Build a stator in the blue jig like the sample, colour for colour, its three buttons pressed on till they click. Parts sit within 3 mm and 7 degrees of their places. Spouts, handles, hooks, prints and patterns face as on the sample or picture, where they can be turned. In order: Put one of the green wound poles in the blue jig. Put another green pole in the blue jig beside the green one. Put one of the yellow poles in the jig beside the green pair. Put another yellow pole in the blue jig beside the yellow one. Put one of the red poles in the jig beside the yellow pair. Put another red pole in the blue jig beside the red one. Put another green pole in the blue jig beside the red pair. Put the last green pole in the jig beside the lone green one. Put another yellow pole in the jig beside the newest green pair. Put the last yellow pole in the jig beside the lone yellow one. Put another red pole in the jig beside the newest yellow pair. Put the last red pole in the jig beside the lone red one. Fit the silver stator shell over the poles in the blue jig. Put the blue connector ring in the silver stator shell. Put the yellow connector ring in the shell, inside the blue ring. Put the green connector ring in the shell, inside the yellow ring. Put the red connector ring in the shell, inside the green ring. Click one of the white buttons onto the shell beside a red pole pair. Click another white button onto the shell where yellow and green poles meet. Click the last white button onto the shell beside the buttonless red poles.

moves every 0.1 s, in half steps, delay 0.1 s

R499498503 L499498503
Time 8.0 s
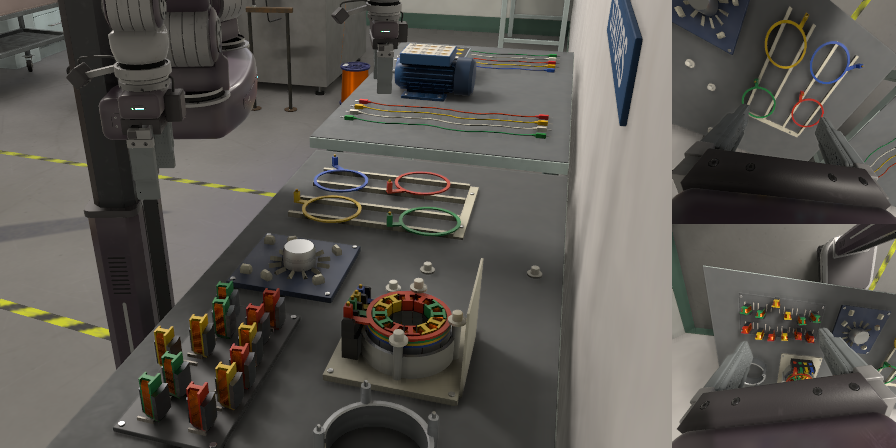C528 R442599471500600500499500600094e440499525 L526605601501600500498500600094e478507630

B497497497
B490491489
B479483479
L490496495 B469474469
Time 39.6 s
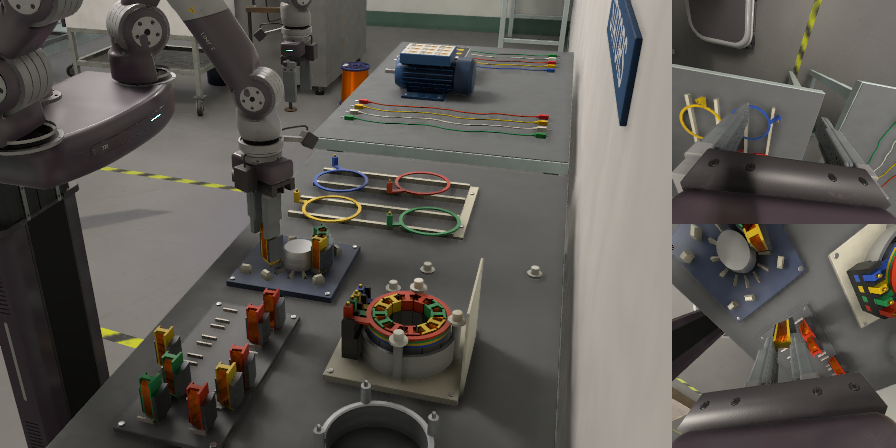C528 R476637507499600499570500429022e430527514 L481629666501600501530499595094e443518642

R565500594501542497500
R552506573501534497500
R533512548502522499500
R515512524502512499500
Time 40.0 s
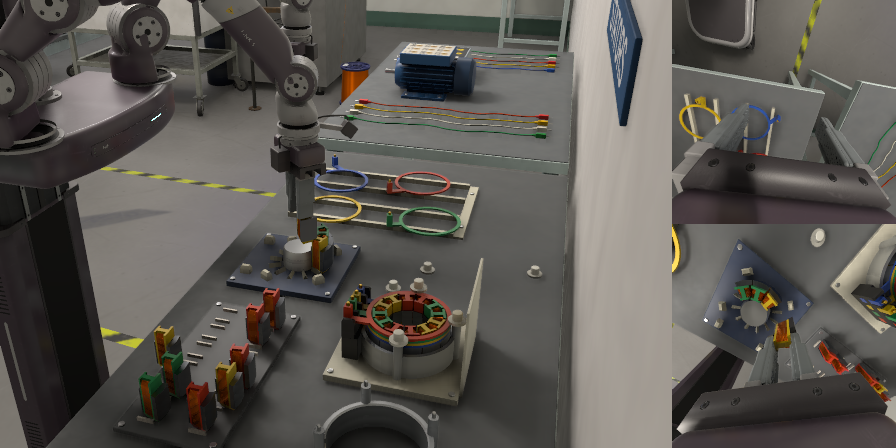C528 R488638525500600499549499413022e437534525 L481629666501600501530499595094e443518642

hold
hold
hold
hold
R497514502
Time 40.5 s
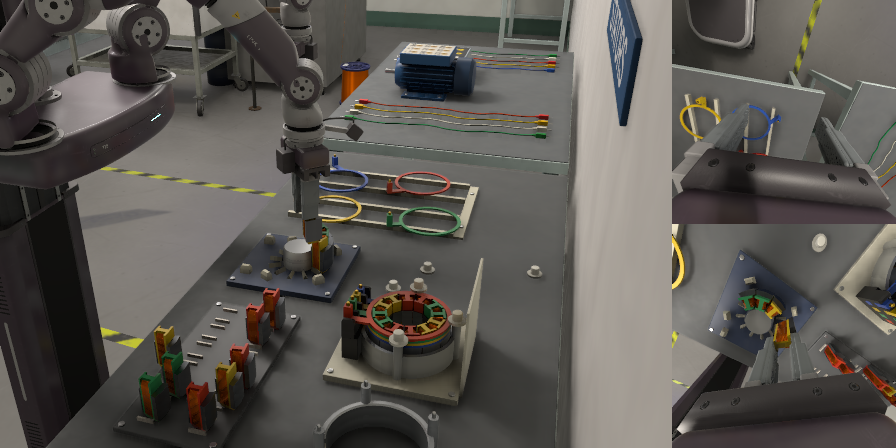C528 R490640527500600500546500411022e439536526 L481629666501600501530499595094e443518642

R496532505
R496552505502498499500
R496560505
R495560503
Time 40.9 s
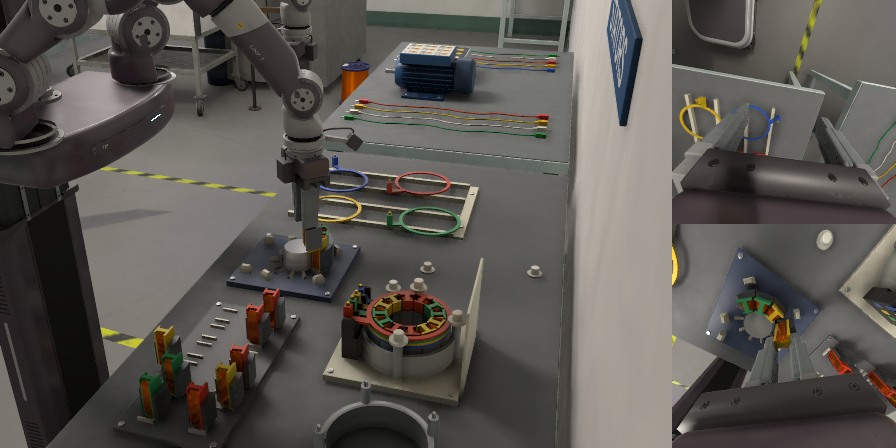C528 R490646528500600500546500411022e441540527 L481629666501600501530499595094e443518642

R494550506
R496536505
R495522503
R497508499
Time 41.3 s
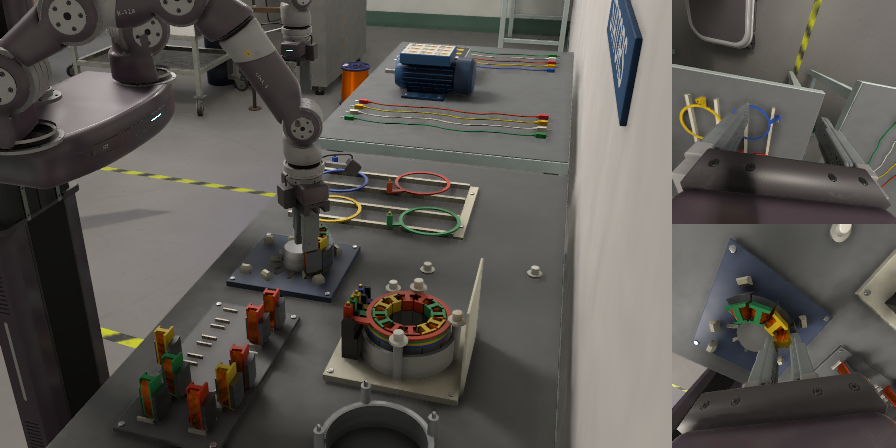C528 R489658529500600500546500411022e444548528 L481629666501600501530499595094e443518642

R496500498
hold
hold
R497502499500500500517
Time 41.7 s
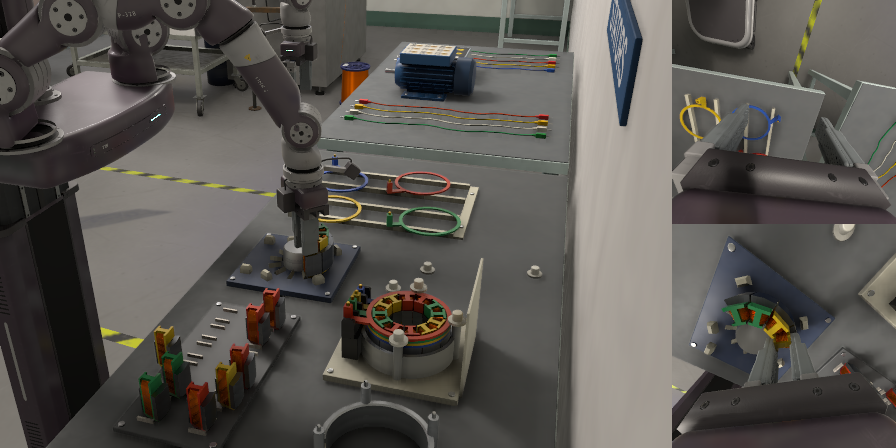C528 R489659529501600501547500412022e445548528 L481629666501600501530499595094e443518642

hold
hold
hold
R498486497500496500500
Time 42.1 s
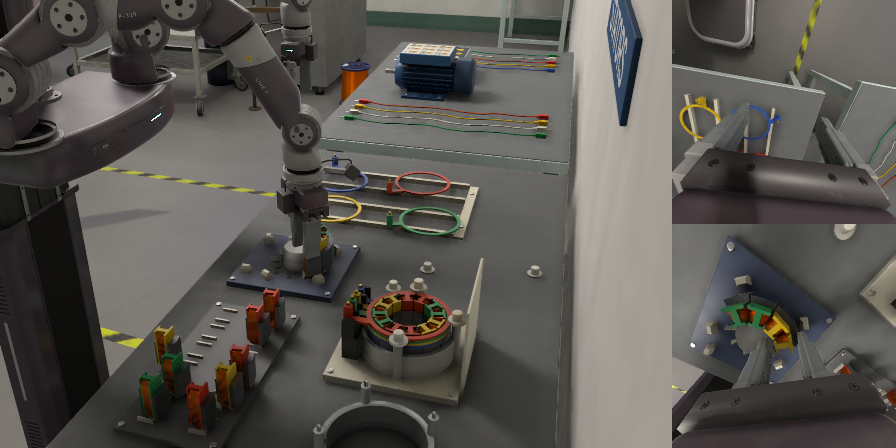C528 R489659529500600501547500411039e445549528 L481629666501600501530499595094e443518642

R497468495500490500500
R494458487500468500500
R490462478500436500500
R488474467500414500500
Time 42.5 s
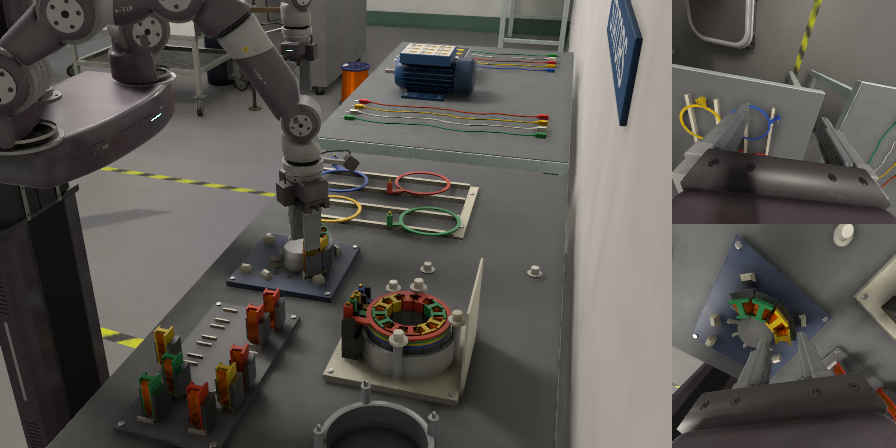C528 R489654528500600501556500417039e443545527 L481629666501600501530499595094e443518642

R486486464500406500500
R486494464500402500500
R486498464500402500500
R487498465500402500500
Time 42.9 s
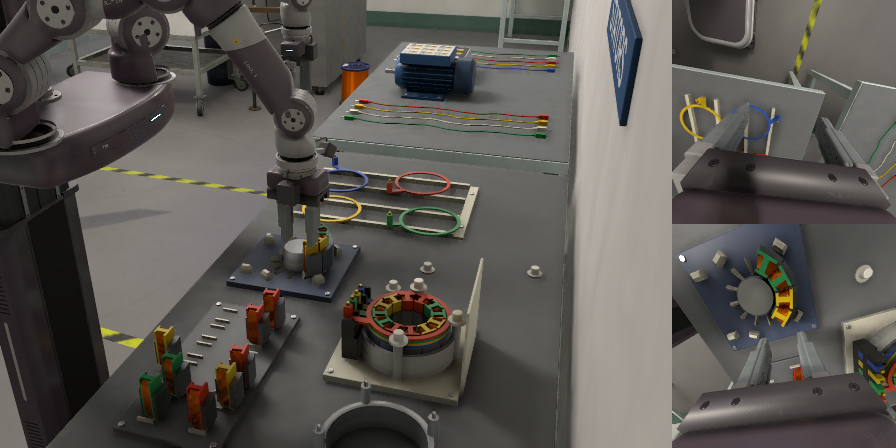C528 R487651521500600501595500468039e441541523 L481629666501600501530499595094e443518642

R487498465500402500500
R487500465500402500500
R486500464500402500500
R486500464500402500500
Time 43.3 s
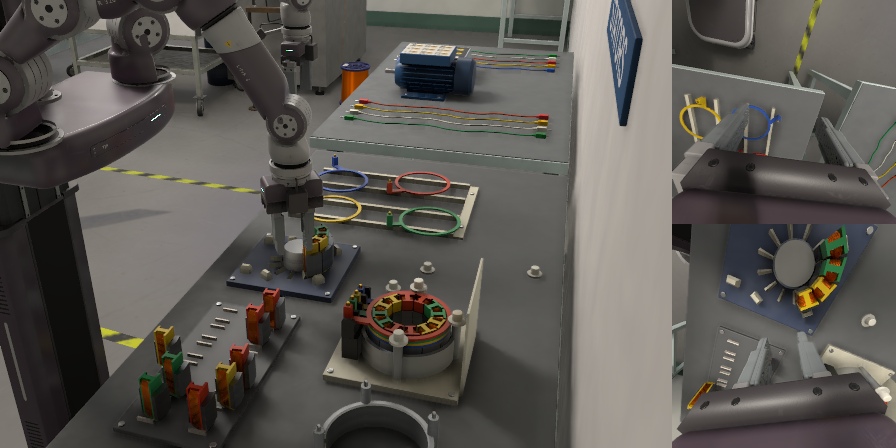C528 R484651514500600501593500537039e440541519 L481629666501600501530499595094e443518642

R486500464500402500500
R486500464500402500500
R487498465500402500500
R487498465499402498500
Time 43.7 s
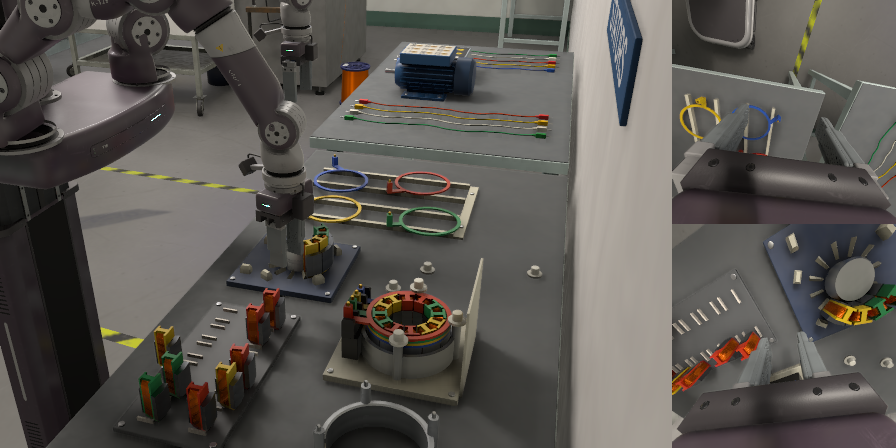C528 R482651507500600501546500589039e439540514 L481629666501600501530499595094e443518642

R487500465499402498500
R488500463500404500500
R488500463500404500500
R488500463500402500500
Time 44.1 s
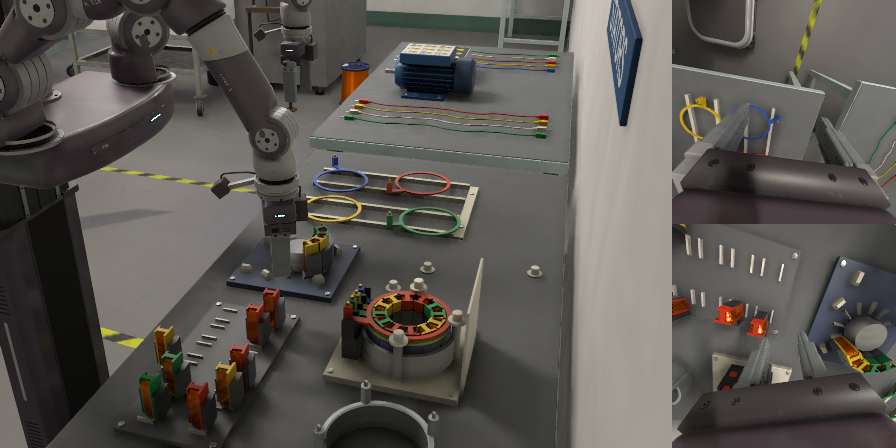C528 R480651500500600500478500597039e438540510 L481629666501600501530499595094e443518642

R487502465500402500500
R488504467500406500500
R488504470499412498500
R490506473499430498500
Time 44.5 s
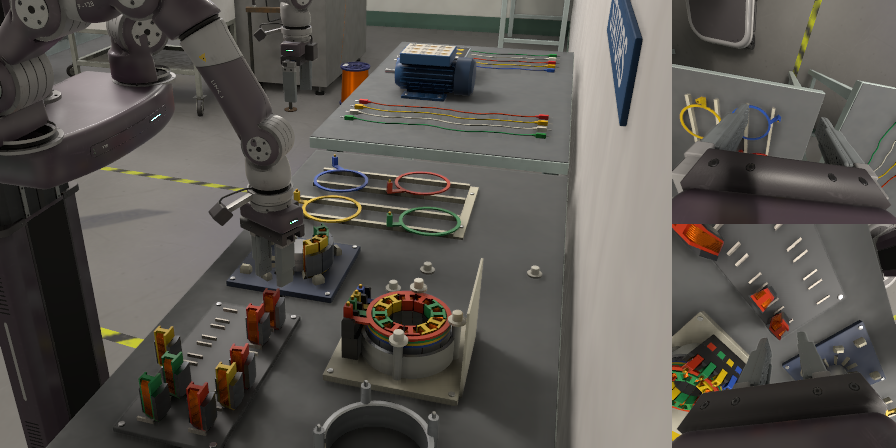C528 R478652492499600500420499561039e437541505 L481629666501600501530499595094e443518642

R493508481500452500500
R495506492500474500500
R496502498
hold
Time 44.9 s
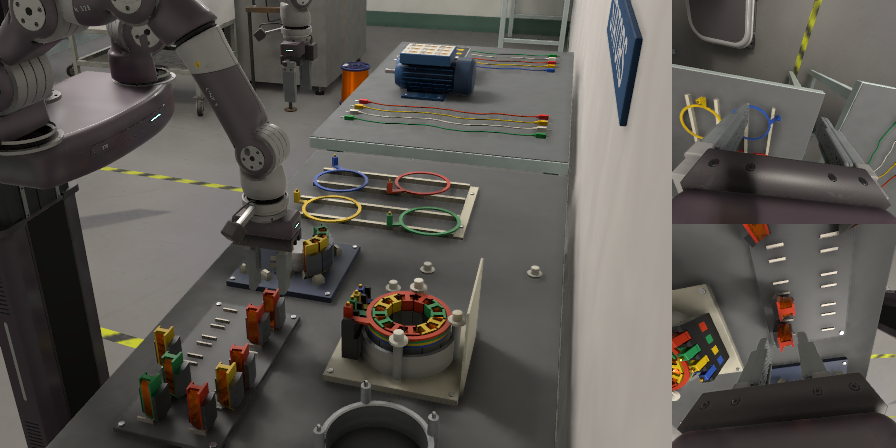C528 R477654488500600500404500527039e437542503 L481629666501600501530499595094e443518642

hold
R497512499500498500500
R497524499
R497528502500498500500e517518496 Le499500498
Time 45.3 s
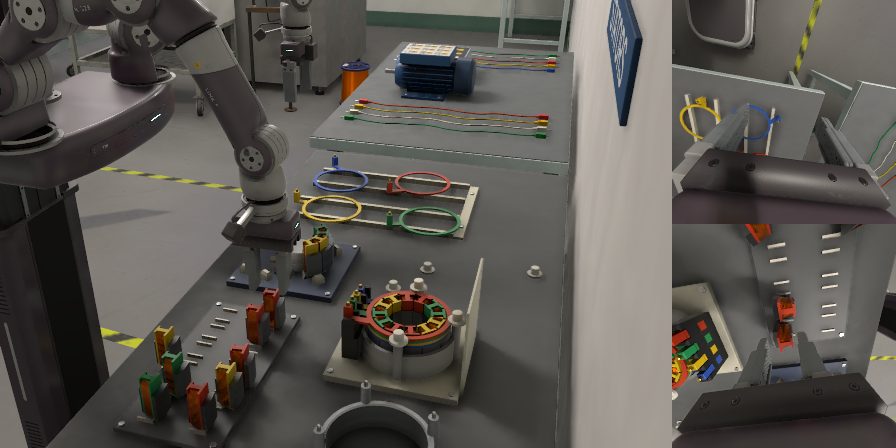C528 R476655489500600500403500525039e437542503 L481629666501600501530499595094e443518642

R498524501499498498500
R496514500
R497504499
hold
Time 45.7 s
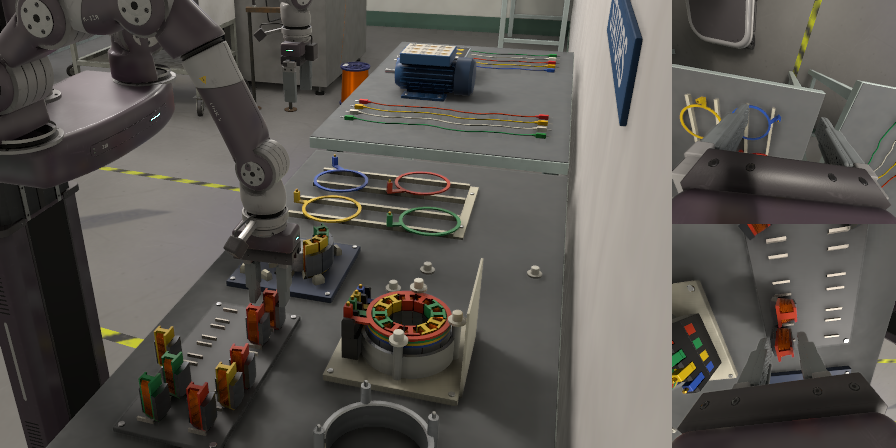C528 R476660489500600500403500524039e439545502 L481629666501600501530499595094e443518642

hold
R497498499500500500475
hold
hold
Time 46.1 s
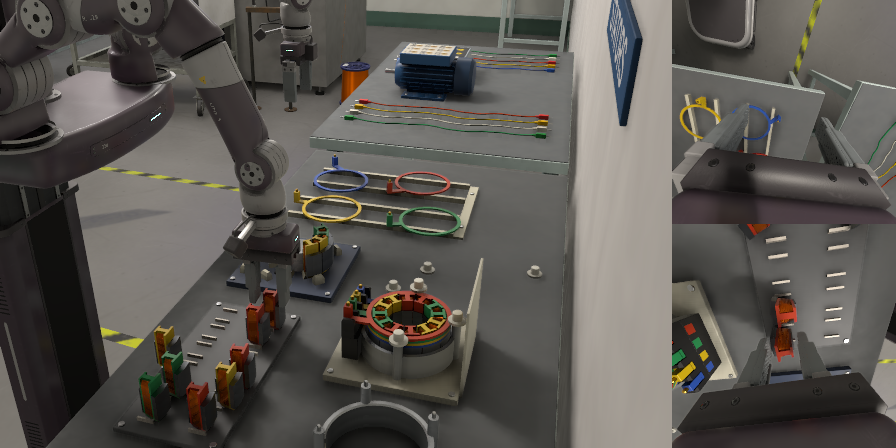C528 R476660489500600499403500524027e439545502 L481629666501600501530499595094e443518642

hold
R499494498
R499478498
R498454501500500500490
R500418507500508500500
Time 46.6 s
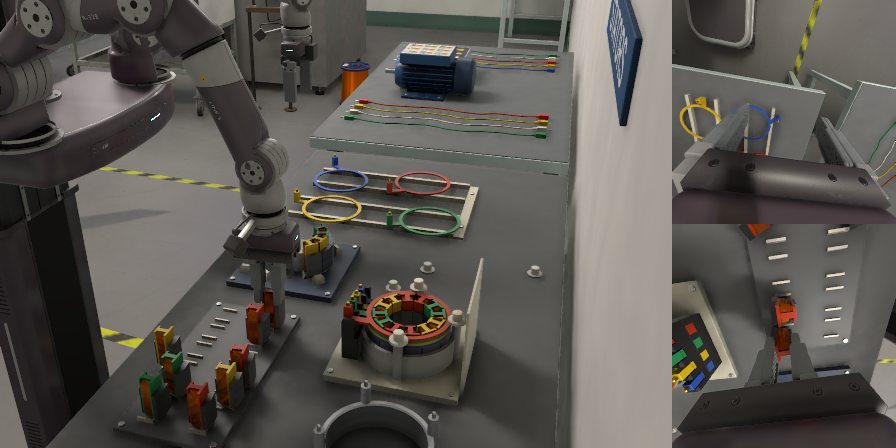C528 R476659489500600499403500524022e439544502 L481629666501600501530499595094e443518642

R502394518500520500500
R505408544500546500500
R508442568500572500500
R513472582500586500500
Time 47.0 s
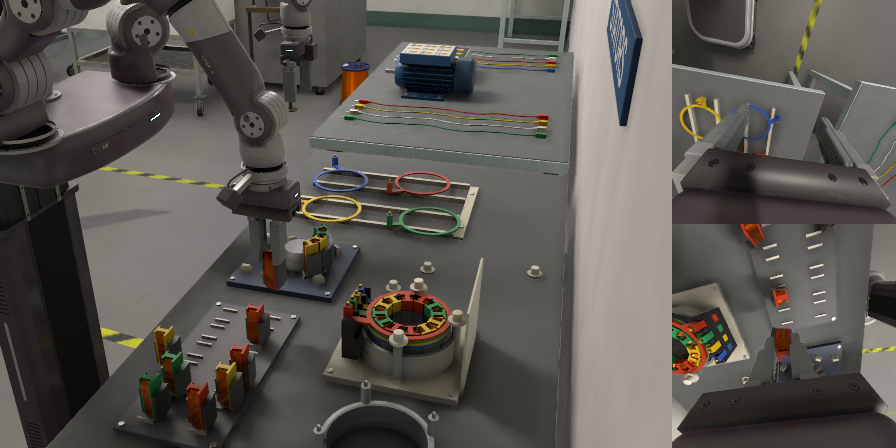C528 R477641493500600499408501539021e433532507 L480629666501600501530499595094e443518642

R514488584503590501500
R514496584503590501500
R513496582502590499500
R510498579502584499500
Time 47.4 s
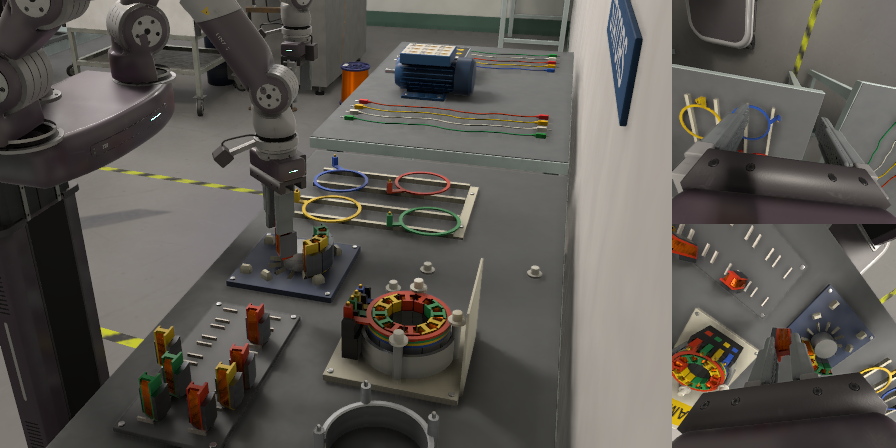C528 R480638511499600499449500586021e433530517 L481629666500600501530499595094e443518642

R509502570502574499500
R507508548502552499500
R503512527502530499500
R499508510502514499500
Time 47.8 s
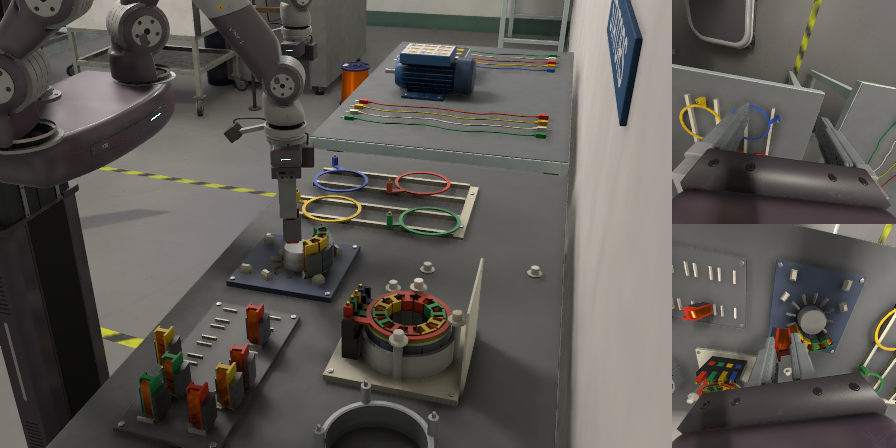C528 R482638525500600500499500600021e435531525 L481629666501600501530499595094e443518642

hold
hold
hold
R498514501
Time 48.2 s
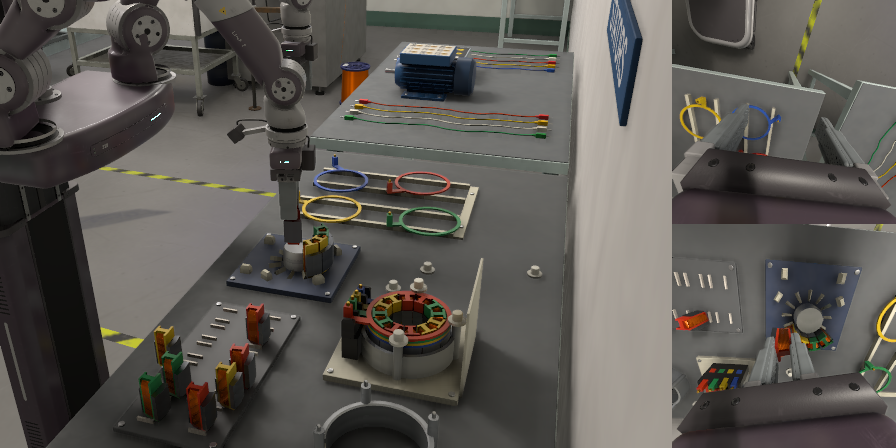C528 R483640526500600501505499600021e436532526 L481629666501600501530499595094e443518642

R499532503
R499552506
R500560504
R499560506
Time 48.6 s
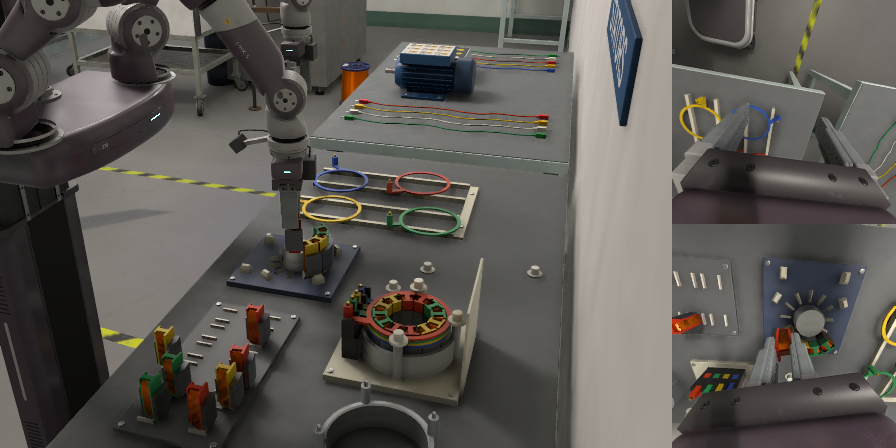C528 R483646527500600500505500600021e438536526 L481629666501600501530499595094e443518642

R499550506
R498536504
R497522502
hold
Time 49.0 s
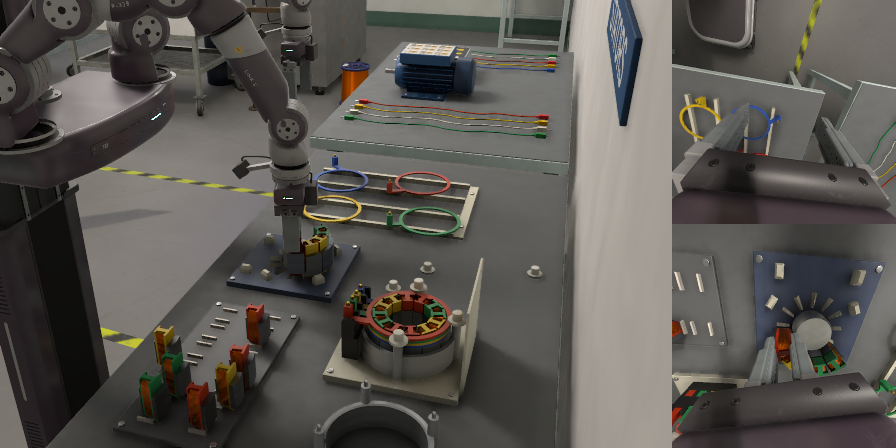C528 R484658528500600500505500600021e443544527 L481629666501600501530499595094e443518642

R497500499
hold
hold
R496500498498500501517
hold
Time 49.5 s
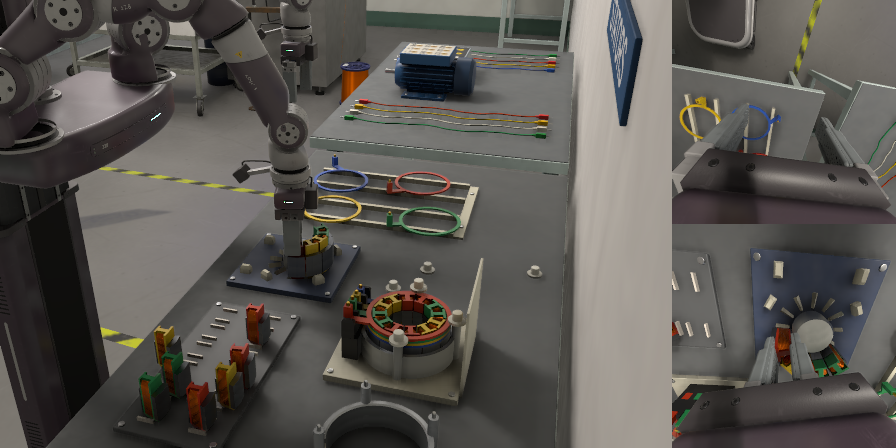C528 R484659529500600500505500600021e443545527 L481629666501600501530499595094e443518642

hold
R497498499
R497488499502498499500
R498472497
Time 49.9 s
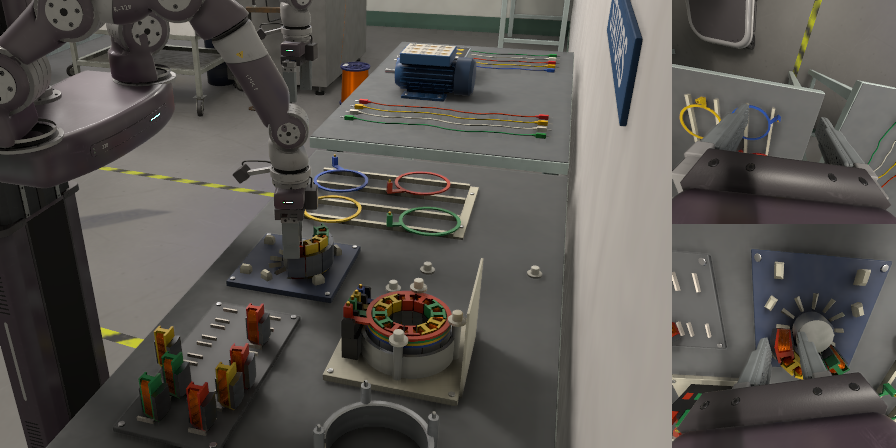C528 R483659529500600500505500600038e443546528 L481629666501600501530499595094e443518642

R493460478500484500500
R484460446500460500500
R477470417502442499500
R475486402500432500500
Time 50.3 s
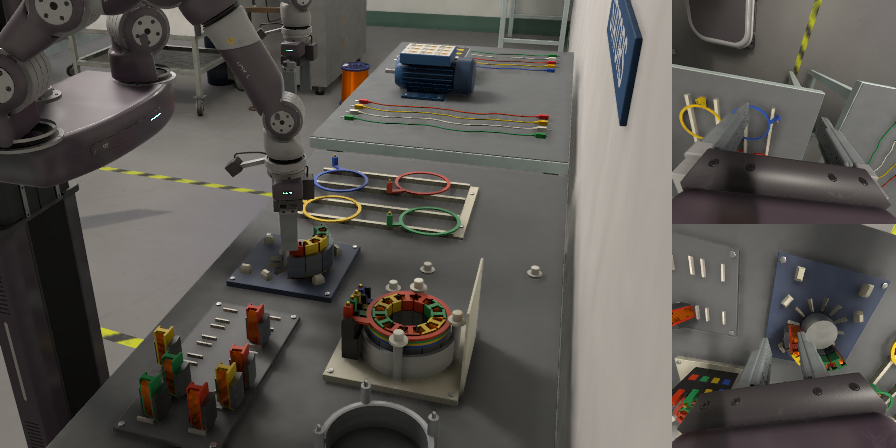C528 R482652522500600500485500599038e440540524 L481629666501600501530499595094e443518642

R473498399499428498500
R474502400499426498500
R473502399498426501500
R473502399498426501500
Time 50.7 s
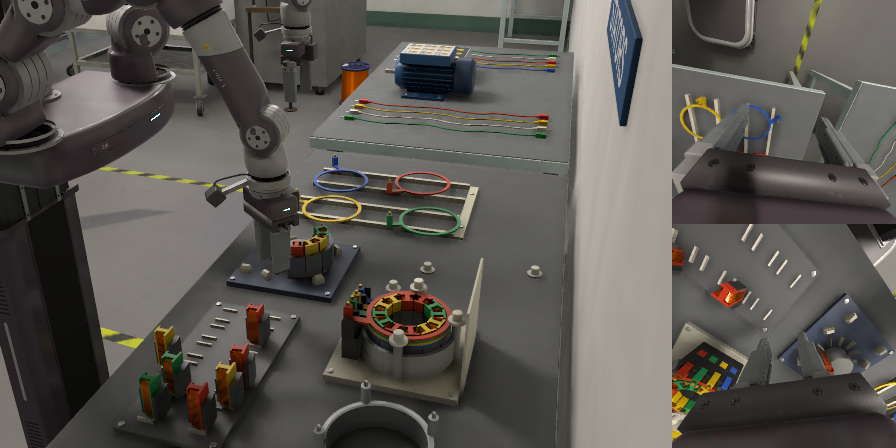C528 R476651501501600501438500579038e437538512 L481629666501600501530499595094e443518642

R473502403497430499500
R477504413497438499500
R482508431497452499500
R488512455500468500500
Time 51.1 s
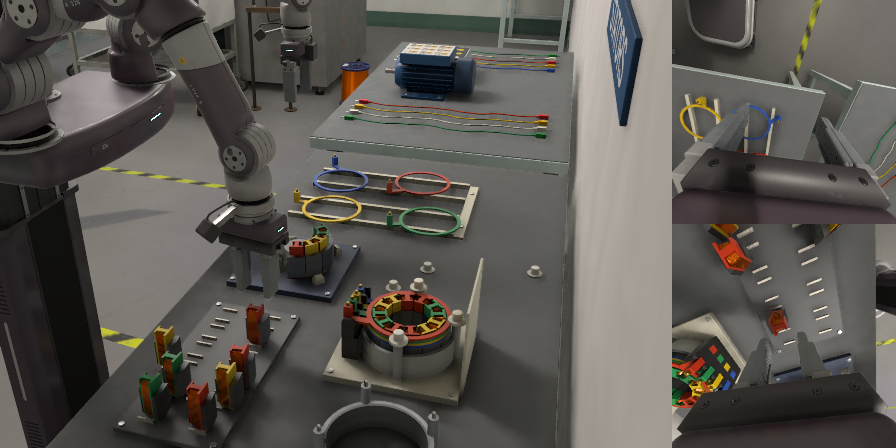C528 R472652482501600500409500542038e434539500 L481629666501600501530499595094e443518642

R490510478500484500500
R496504491497494499500
hold
R498498501
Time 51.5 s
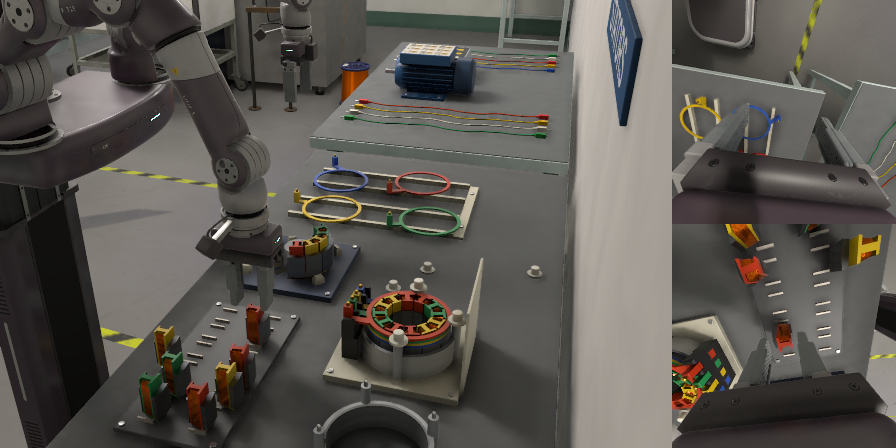C528 R471654478501600500405501531038e434541496 L481629666501600501530499595094e443518642

hold
hold
R497512499
R497524499
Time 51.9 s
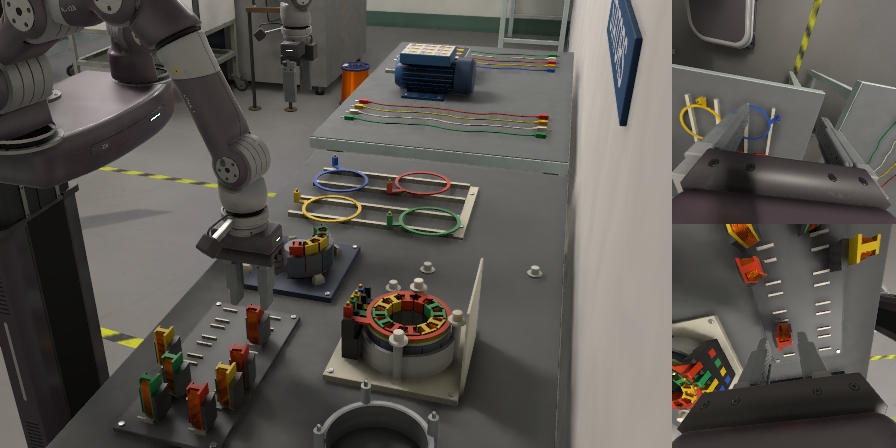C528 R471654478501600500405501532038e434541496 L481629666501600501530499595094e443518642

R497530499502498499500
R499524498
R497514499
R498504501500500500500
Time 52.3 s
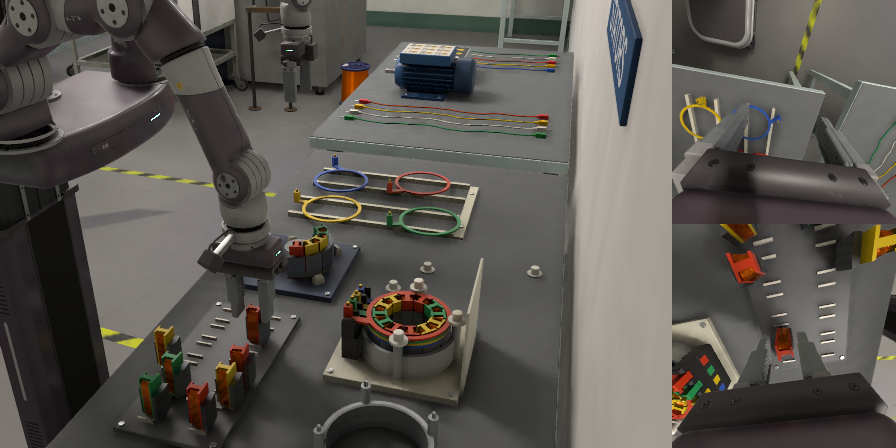C528 R471660478501600500405501531038e435545495 L481629666501600501530499595094e443518642

hold
hold
R499498498500500500475
hold
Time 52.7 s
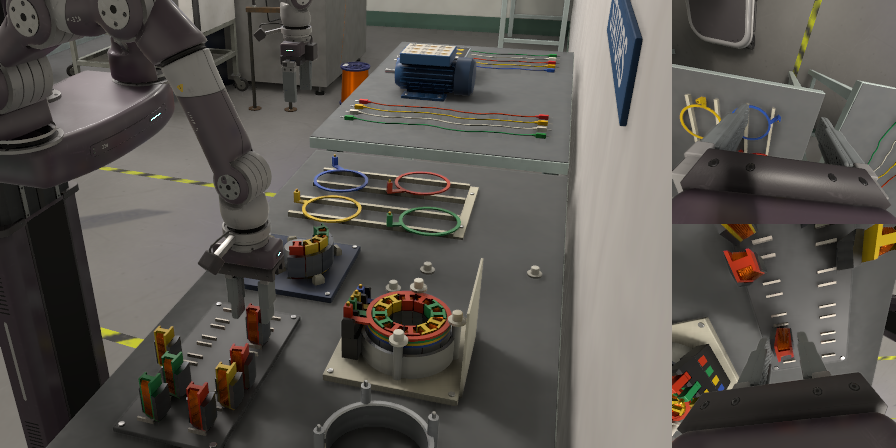C528 R471660478501600500405500531038e436545495 L481629666501600501530499595094e443518642

R497498499
hold
R496496500
R498486508500508500500
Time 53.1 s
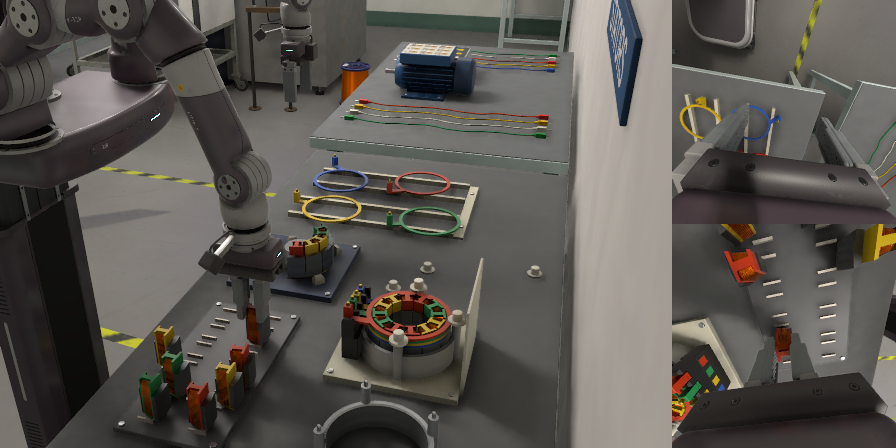C528 R471660478501600500405500531022e436545495 L481629666501600501530499595094e443518642

R502472518500520500500
R504460540500542500500
R505454563500564500500
R507454577500576500500
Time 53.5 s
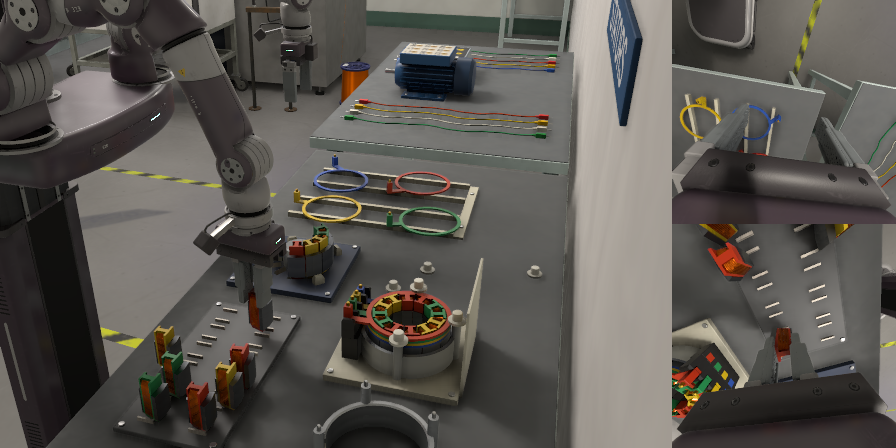C528 R471655484501600500414501551022e435541498 L481629666501600501530499595094e443518642

R507456581502580499500
R506460579502582499500
R508460578503582501500
R508460578503582501500
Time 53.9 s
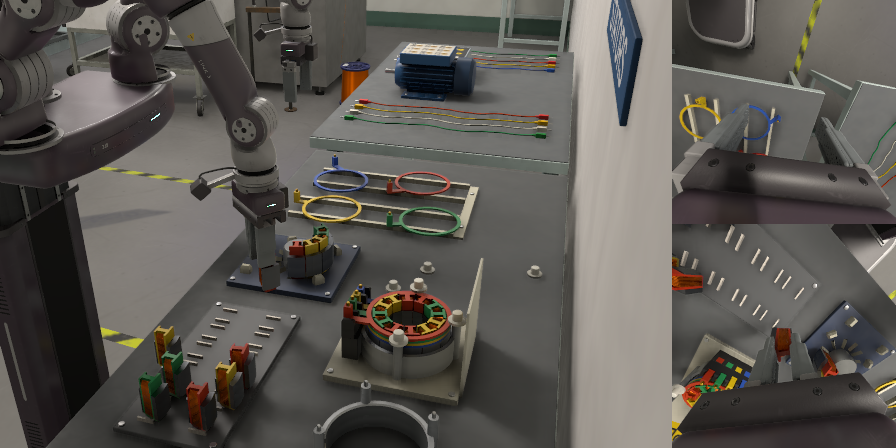C528 R473646501501600499456501590022e433533509 L481629666501600501530499595094e443518642

R509460580502582499500
R507464581502584499500
R506472579502582499500
R506482572502576499500
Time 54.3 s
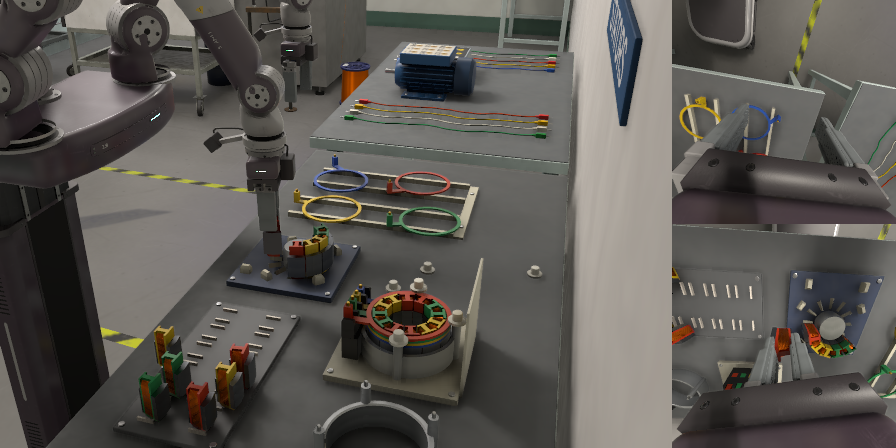C528 R475639517501600499514501599022e431528520 L481629666501600501530499595094e443518642

R505496563503564501500
R504508543501544502500
R501514523500524500500
R500508507502510499500
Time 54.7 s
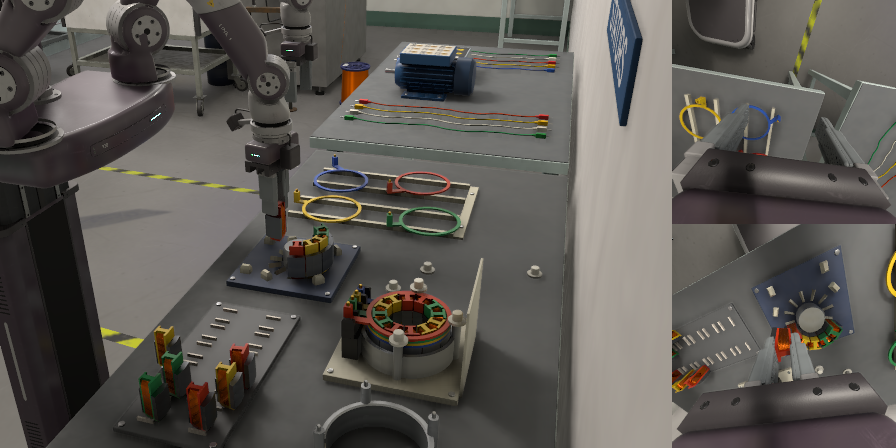C528 R477639529500600499551501586022e432528527 L481629666501600501530499595094e443518642

R497502502502504499500
hold
hold
R500512500
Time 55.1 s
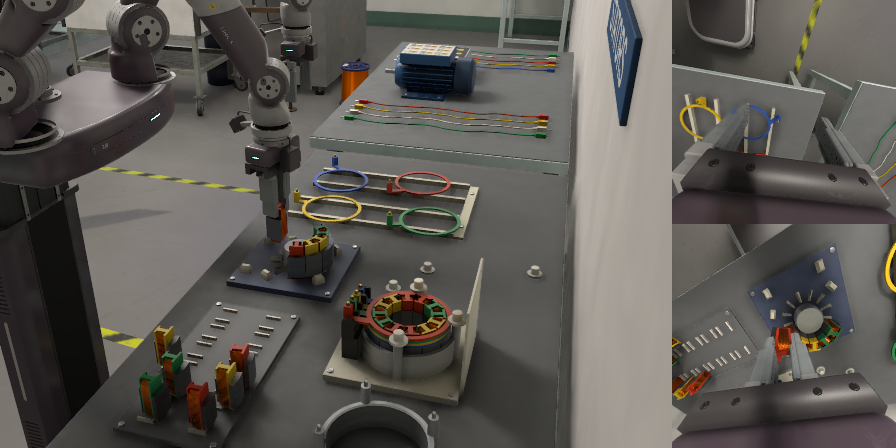C528 R477640530500600500554500584022e432529528 L481629666501600501530499595094e443518642

R503532501
R503552501
R502560503
R502558503
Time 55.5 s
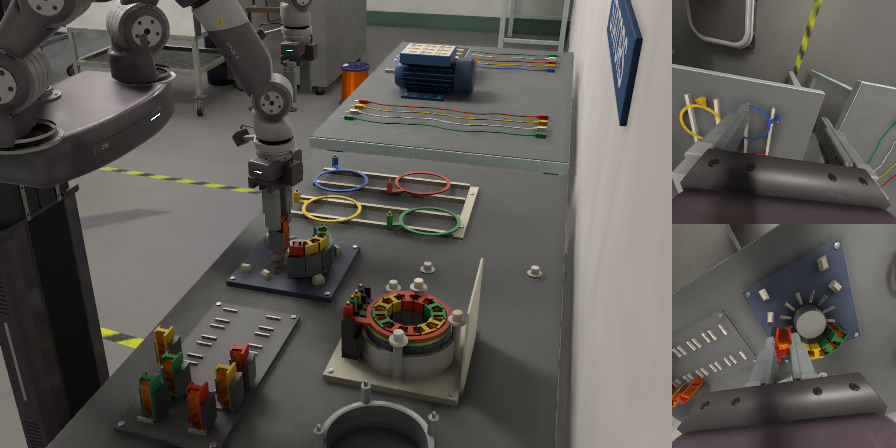C528 R478648530500600500554500584022e436534528 L481629666501600501530499595094e443518642

R502550503
R499536503
R498522501
hold
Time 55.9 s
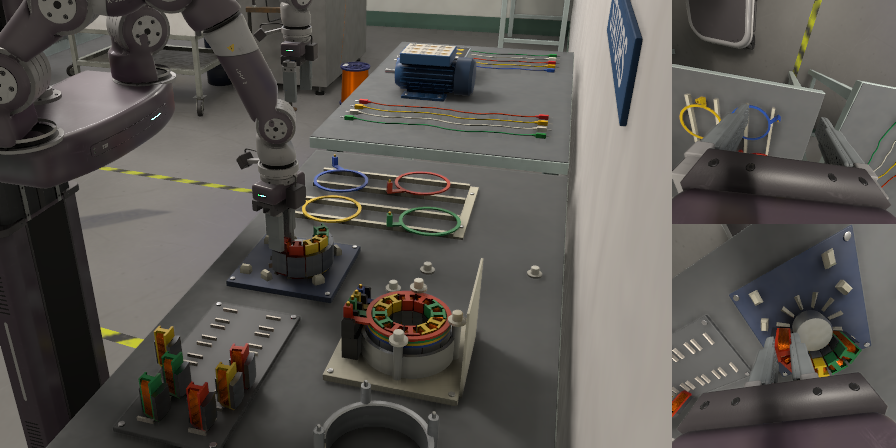C528 R478658531500600500554500584022e441542529 L481629666501600501530499595094e443518642

R497500499
hold
hold
R497500499500500500517
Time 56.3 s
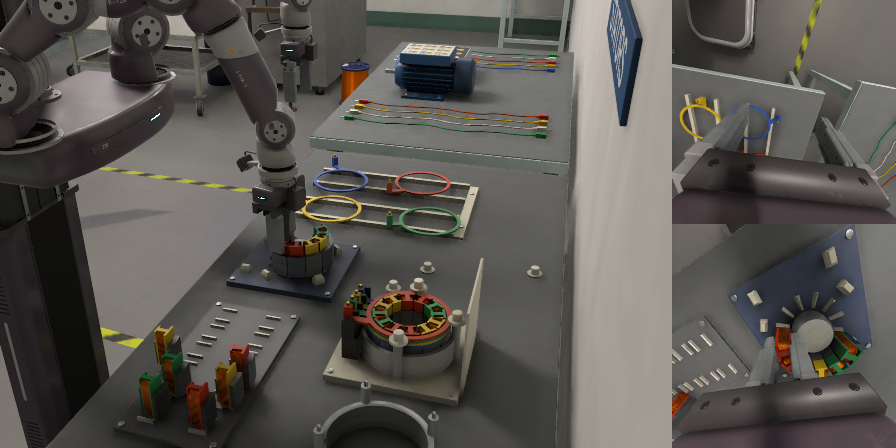C528 R479659531501600500554500584022e441543529 L481629666501600501530499595094e443518642

hold
hold
hold
R498486497500498500500
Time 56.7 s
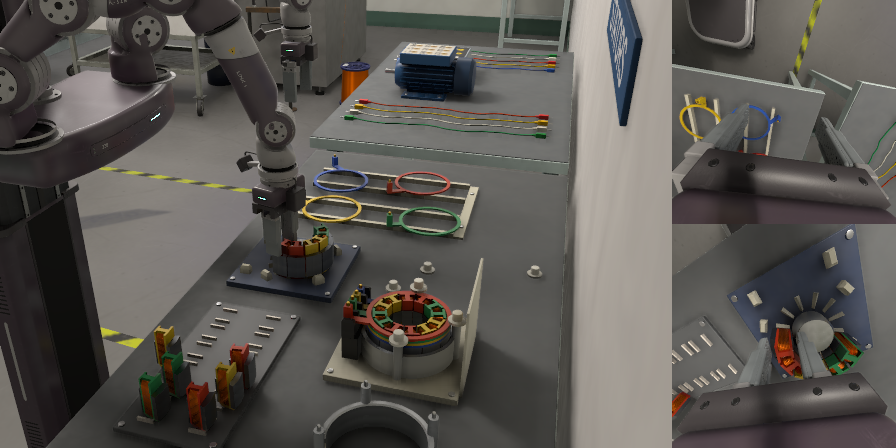C528 R478659531501600499554500584039e441544529 L481629666501600501530499595094e443518642

R497468495500496500500
R487458473500484500500
R471460433500462500500
R458472401500444500500
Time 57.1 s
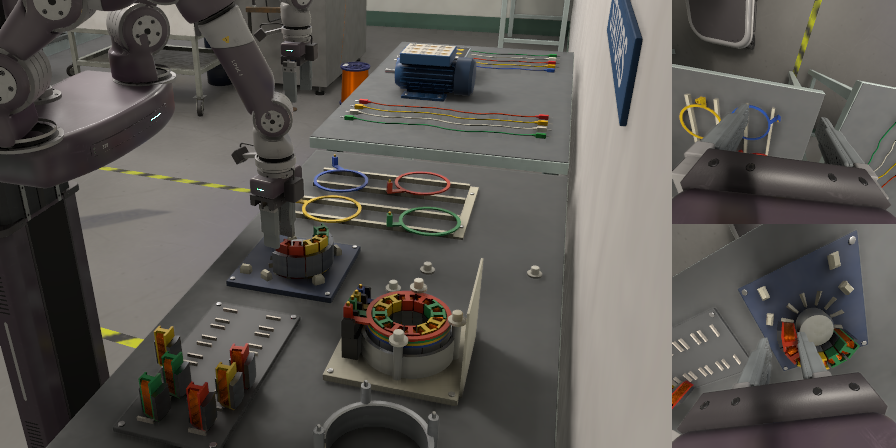C528 R477653527501600499546500589039e439539528 L481629666500600501530499595094e443518642

R454488387500436500500
R451498384500434500500
R451500384498434501500
R450500385498434501500
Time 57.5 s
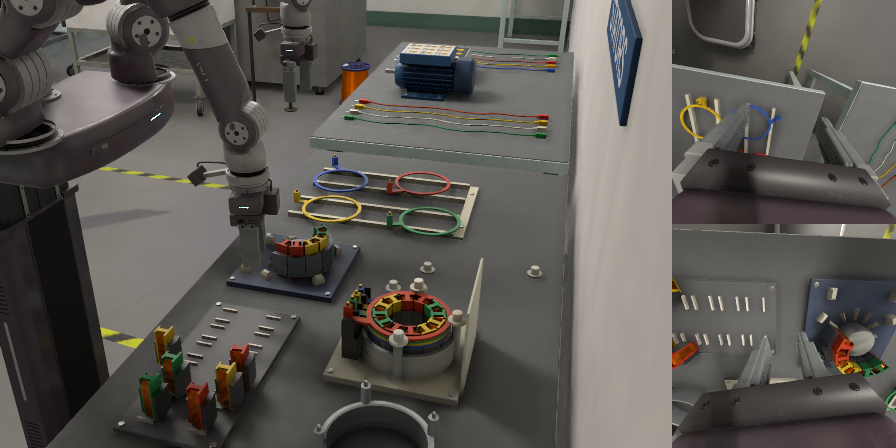C528 R468651504501600501503499600039e434534514 L481629666501600501530499595094e443518642

R450500385498432501500
R449502383498432501500
R450502382498432501500
R450502382498432501500
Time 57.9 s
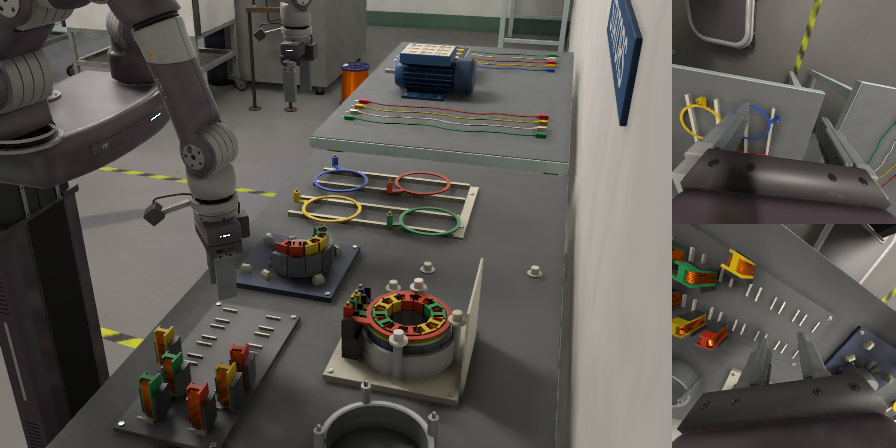C528 R458651481501600501456499590039e428534498 L481629666501600501530499595094e443518642

R450500382497434499500
R452502388497436499500
R456504398497440499500
R464508418498452501500
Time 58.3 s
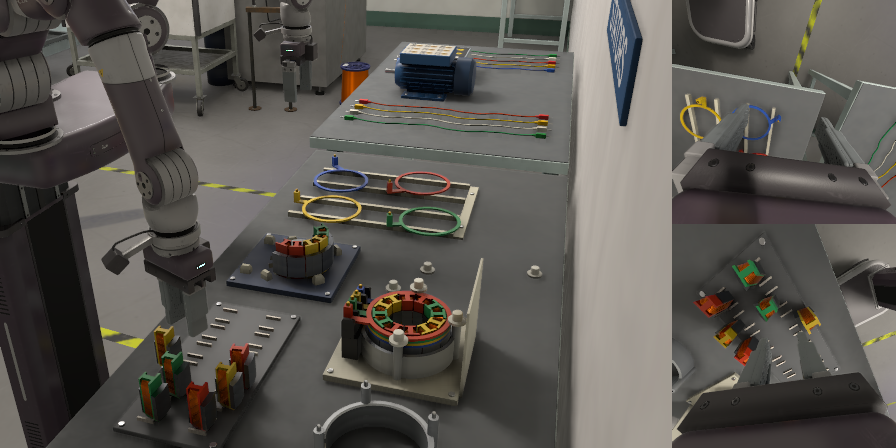C528 R448652457501600501420500560039e421536484 L481629666501600501530499595094e443518642

R477512446498470501500
R489510472497484499500
R495504489497494499500
hold
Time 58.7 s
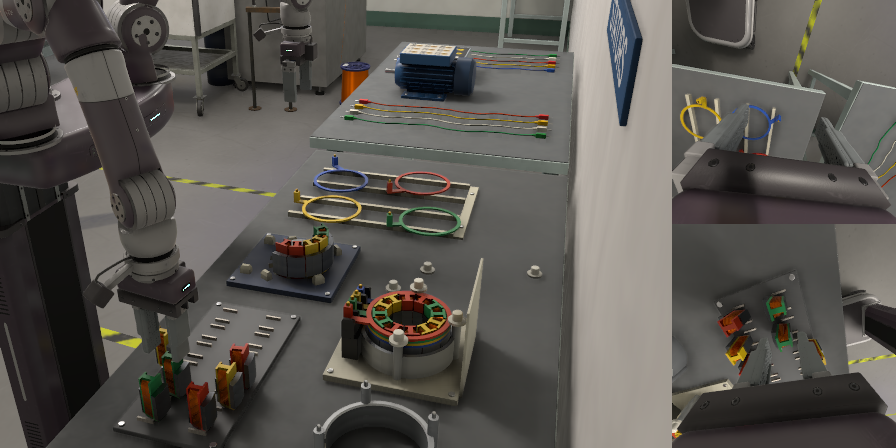C528 R444654447501600501409500542039e417540477 L481629666501600501530499595094e443518642

hold
hold
hold
R500512500500494500500
R500524500500490500500
